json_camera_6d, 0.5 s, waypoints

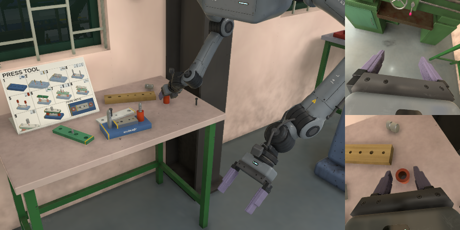R -33 -104 1881, -31 30 90, 90 -21 38, 58. L 174 229 961, -60 80 -7, -60 -39 70, 94. Base. Camera 854, 1 -88 -48
{"right": {"position": [-0.033, -0.104, 1.881], "rotation": [-0.300, -0.931, 0.207, 0.901, -0.205, 0.381], "gripper": 0.058}, "left": {"position": [0.174, 0.229, 0.961], "rotation": [-0.531, -0.464, -0.709, -0.596, -0.390, 0.702], "gripper": 0.094}, "base": [0.000, 0.000, 0.000]}

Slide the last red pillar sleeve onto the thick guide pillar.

{"right": {"position": [-0.033, -0.104, 1.881], "rotation": [-0.293, -0.934, 0.205, 0.901, -0.198, 0.387], "gripper": 0.021}, "left": {"position": [0.174, 0.228, 0.961], "rotation": [-0.531, -0.464, -0.709, -0.596, -0.390, 0.702], "gripper": 0.094}, "base": [0.000, 0.000, 0.000]}
